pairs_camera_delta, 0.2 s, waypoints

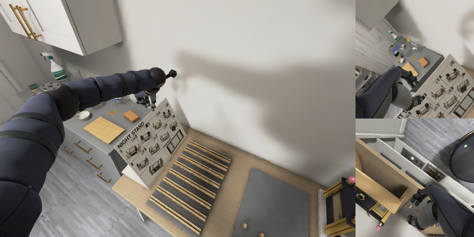R 374 622 364, 64 -56 53, 12 75 65, 30, tips 15 24 125, 24 69 125, 6 69 126, -10 40 66, -21 39 60. L -135 -58 779, 3 74 67, 70 46 -55, 26, tips 15 -26 125, 24 -67 126, 6 -67 125, -10 -40 66, -21 -39 60. Base. Head 13 44. Camera 840, 0 -72 -69

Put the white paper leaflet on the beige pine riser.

R: position x=+0 y=+0 z=+0 rotation rx=+0.2 ry=+0.0 rz=-0.1 grip=+1 thumb thumb_x=+0 thumb_y=-1 thumb_z=+0 middle middle_x=-1 middle_y=+0 middle_z=+0 ring ring_x=+0 ring_y=+0 ring_z=-1 little little_x=+0 little_y=+0 little_z=+0 | L: position x=-55 y=+19 z=+34 rotation rx=-15.4 ry=+3.1 rz=-23.7 grip=+1 thumb thumb_x=+0 thumb_y=+0 thumb_z=+0 ring ring_x=+0 ring_y=+0 ring_z=+0 little little_x=+0 little_y=+0 little_z=+0 | base forward=+0 left=+0 turn_left=+0.0 | head pan=-0.1 tilt=+0.0
